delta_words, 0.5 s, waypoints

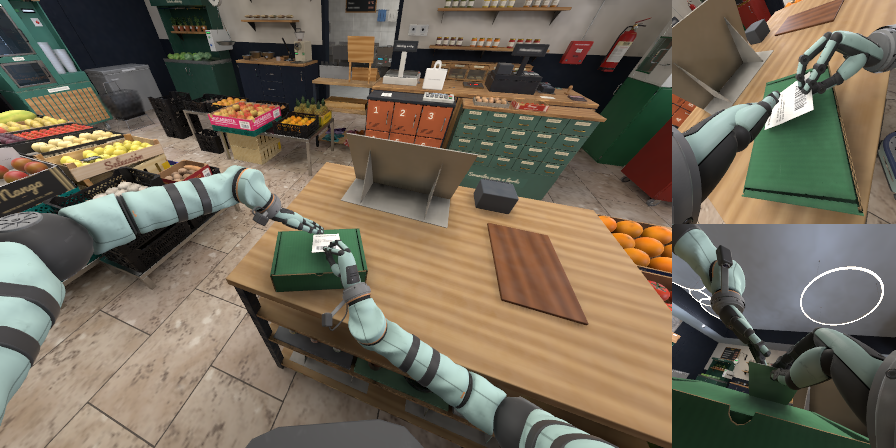R -19 434 378, -56 26 79, 17 -90 41, 0, tips 13 33 104, 18 42 105, 3 46 104. L -106 443 405, 2 96 -28, -81 -15 -57, 24, tips 47 -87 63, 22 -118 85, 4 -129 86. Base. Camera 1418, 0 67 74, 100 -1 0

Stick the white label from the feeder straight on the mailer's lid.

R down 7 near 3t501504499i499496498m500499499 L right 17 down 25 away 1 tipaway 0 open 1t500500501i501498497m500500500 B500500500
